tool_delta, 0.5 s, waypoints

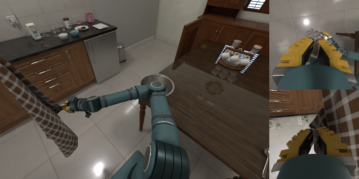R -387 539 394, -93 32 19, -19 4 -98, 0. L -460 160 333, -18 92 34, 88 0 47, 0. Head -45 46. Camera 1504, 0 72 69, 100 0 0

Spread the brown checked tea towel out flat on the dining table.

R516430401506506494499 L490533523496501507500
